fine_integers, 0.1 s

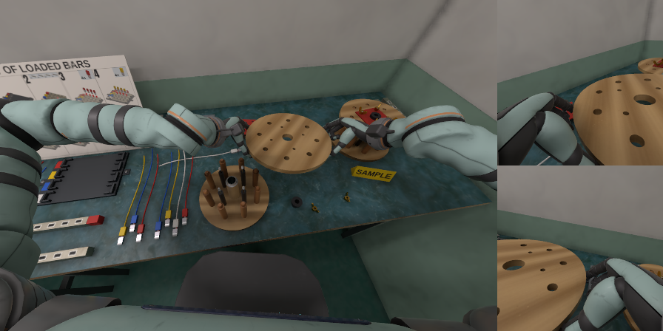R 453 -181 156, 0 58 -81, 100 0 0, 52, tips 15 -6 103, 13 80 106, 5 37 63. L 446 20 157, 3 -58 -81, -100 -5 0, 57, tips 13 7 102, 13 -90 104, 5 -37 63. Base. Head 3 49. Camera 140 4 499, 55 3 -83, 5 -100 -1
45274,-18127,15644,-18615,-18654,-5993,5218,1544,-633,10265,1323,8027,10586,526,3664,6261,44593,1956,15709,19213,-18213,6170,5740,1345,691,10236,1308,-8952,10366,472,-3667,6266,0,0,0,518,8482

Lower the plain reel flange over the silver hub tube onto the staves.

45173,-18023,15674,-18612,-18665,-5987,5074,1846,-600,10271,1442,7734,10646,519,3634,6271,44646,1810,15786,19251,-18219,6168,5610,1675,643,10295,1461,-8795,10444,494,-3661,6302,-438,-428,264,508,8477
